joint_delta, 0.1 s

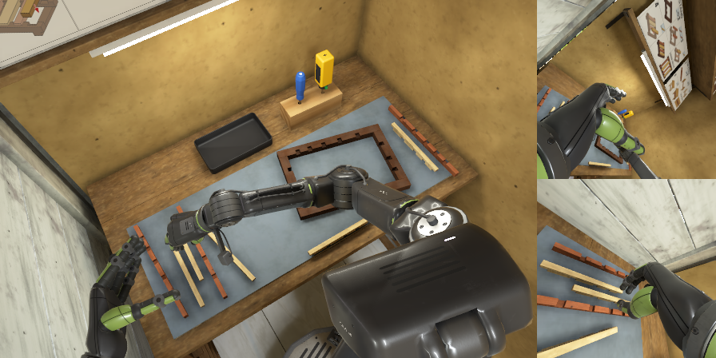R joints 47 22 -57 94 36 -61 4, 548 -15 96, 23 -5 -97, 64 76 11, 18, tips 15 30 124, 24 64 125, 6 64 126, -10 40 66, -22 39 59. L joints 36 14 15 129 86 -86 84, 387 109 479, -20 -98 9, -97 21 10, 96, tips 15 12 123, 21 -106 124, 4 -106 125, -13 -107 122, -28 -104 102. Torso joints 458. Base. Camera 95 140 1078, 35 -37 -86, -80 -60 -6

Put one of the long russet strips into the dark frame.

R558436476381605514381500t500500500i500500501m500500500r500500501l500500501 L500500500500500500500500 B500500500
